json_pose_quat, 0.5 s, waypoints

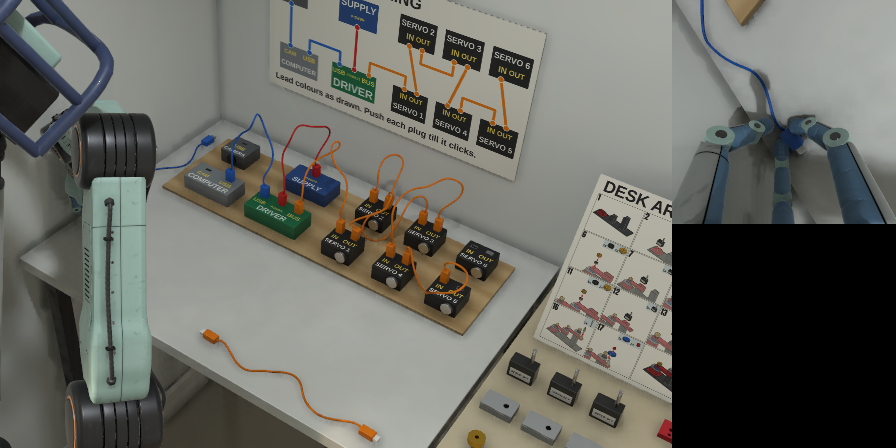R 368 412 19, 34 15 -93, -85 -38 -37, 22, tips 0 -23 147, 15 7 148, -16 6 148. Base. Camera -564 -673 1152, 66 40 -64, 56 -83 5
{"arm": {"position": [0.368, 0.412, 0.019], "rotation": [0.159, -0.824, 0.535, -0.101], "gripper": 0.022, "thumb": [0.000, -0.023, 0.147], "index": [0.015, 0.007, 0.148], "middle": [-0.016, 0.006, 0.148]}, "base": [0.000, 0.000, 0.000]}

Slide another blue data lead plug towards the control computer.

{"arm": {"position": [0.359, 0.359, 0.017], "rotation": [0.154, -0.811, 0.554, -0.105], "gripper": 0.023, "thumb": [0.000, -0.022, 0.147], "index": [0.013, 0.007, 0.149], "middle": [-0.016, 0.010, 0.150]}}
